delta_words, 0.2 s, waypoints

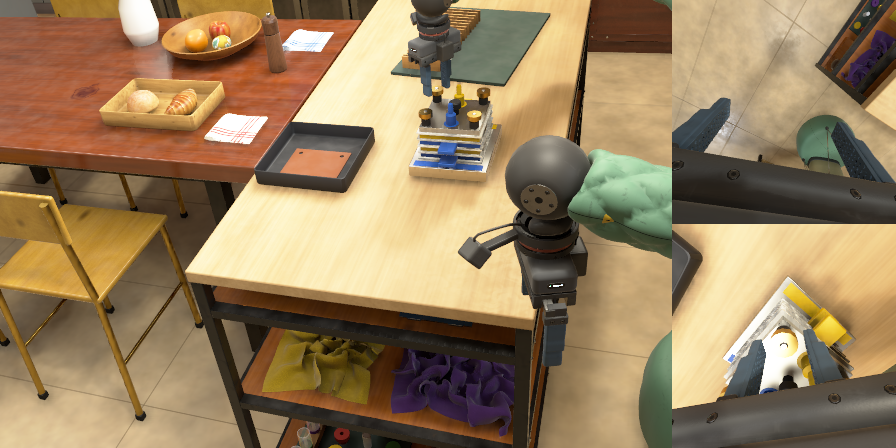R 125 782 1501, 0 100 0, 83 0 56, 42. L 165 666 648, 0 100 0, 0 0 100, 110. Base. Camera 927, -8 60 80, 99 13 0

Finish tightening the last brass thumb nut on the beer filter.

R right 1 up 15 L right 0 B500500500
